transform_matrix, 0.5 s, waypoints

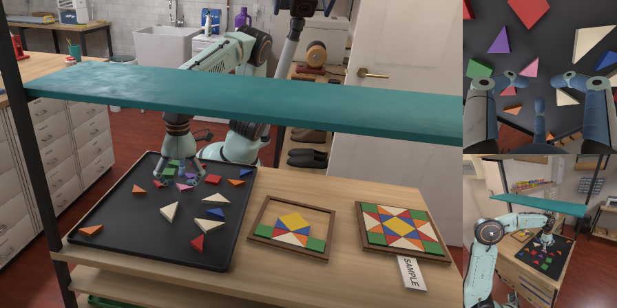R 156 -483 44, 2 1 -100, 73 -68 1, 39, tips 0 -27 133, 24 14 133, -24 14 133. Base. Camera 776 -973 547, -59 66 -47, 73 69 4
matrix: 0.683 0.730 0.022 0.156 0.730 -0.684 0.009 -0.483 0.022 0.009 -1.000 0.044; gripper: 0.039; thumb: 0.000 -0.027 0.133; index: 0.024 0.014 0.133; middle: -0.024 0.014 0.133
base: 0.000 0.000 0.000

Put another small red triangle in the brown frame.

matrix: 0.825 0.565 0.007 0.088 0.565 -0.825 0.004 -0.501 0.008 0.001 -1.000 0.034; thumb: 0.000 -0.028 0.133; index: 0.023 0.014 0.133; middle: -0.024 0.013 0.133
